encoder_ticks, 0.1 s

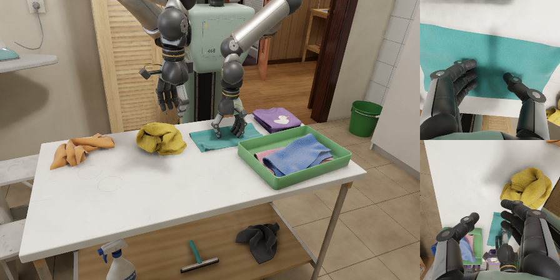R joints 139 39 -137 89 -81 36 -64, 553 -355 999, -1 0 -100, -98 -18 1, 40, tips 0 -30 145, 23 28 147, 0 28 147, -23 28 147. L joints 119 -14 -122 88 -51 29 -75, 461 -126 822, -1 0 -100, 2 -100 0, 49, tips 0 34 145, 23 -32 147, 0 -32 147, -23 -32 147. Torso joints 604. Base. Camera 1327 -592 1374, -78 36 -51, 40 92 3
3634,2496,488,3060,1130,2460,1323,40,0,-30,145,23,28,147,0,28,147,-23,28,147,3397,1892,664,3053,1465,2378,1200,49,0,34,145,23,-32,147,0,-32,147,-23,-32,147,604,0,0,2048

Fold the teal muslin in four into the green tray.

3634,2496,488,3060,1130,2460,1323,40,0,-30,145,23,28,147,0,28,147,-23,28,147,3396,1891,664,3053,1466,2377,1200,49,0,34,145,23,-32,147,0,-33,147,-23,-32,147,604,0,0,2048
